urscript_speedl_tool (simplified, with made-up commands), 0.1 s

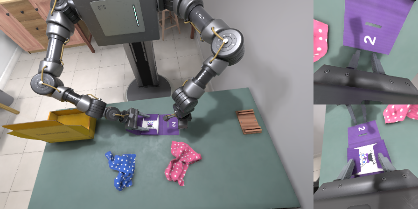R -145 783 298, 75 66 -2, -3 1 -100, 71. L 53 799 290, 0 100 0, 4 0 100, 33. Camera 813, -10 88 46, 99 11 0

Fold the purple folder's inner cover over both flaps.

right: speedl(in_tool([0.000, 0.000, 0.000, 0.00, 0.00, 0.00]), a=5)
right: rq_move(90)
left: speedl(in_tool([0.025, 0.000, 0.004, 0.00, 0.00, 0.00]), a=5)
left: rq_move(178)
